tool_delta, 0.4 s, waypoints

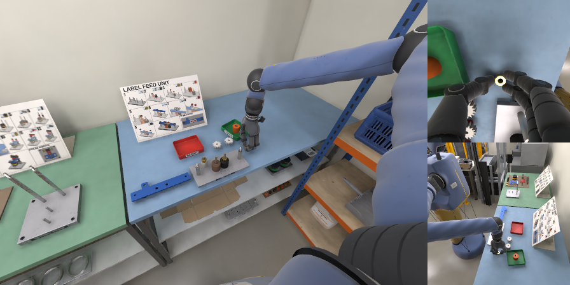R 175 650 652, 0 100 0, 44 0 -90, 15, tips 0 -19 177, 15 18 178, -15 18 178. Base. Camera 674, 0 70 72, 100 0 0

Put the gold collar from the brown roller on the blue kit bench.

R501500482499499500514t500493500i500507500m500507500 B500500500
